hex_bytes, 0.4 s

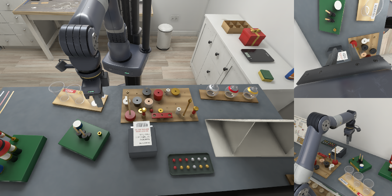R -155 413 308, -1 100 -1, -15 0 99, 37. Base. Camera 667, 3 79 61, 100 -3 0

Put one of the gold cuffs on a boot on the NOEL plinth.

4728CF7757FE7FD45BA8C800800800
